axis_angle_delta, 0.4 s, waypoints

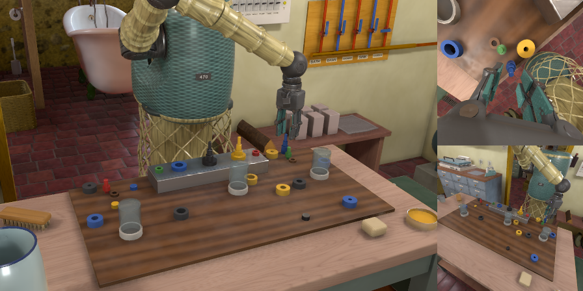R 535 197 90, 1 0 -100, -81 -58 -1, 38. Camera 1878 -522 731, -85 30 -42, 32 95 3

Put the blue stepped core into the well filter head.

position: 0.0 0.0 -4.1; rotation: -0.15 -0.96 0.23 0.1
